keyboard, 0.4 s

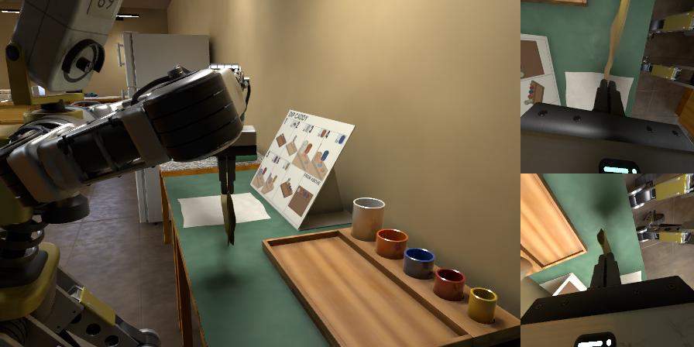R -67 226 716, -2 99 10, -99 0 -14, 2. L -95 226 907, 1 99 -10, -99 0 -14, 2. Base. Camera 399, 0 27 96, 100 0 0

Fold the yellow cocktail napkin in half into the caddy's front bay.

R> x2 L> s1 x2 B 74 -6 -9.7
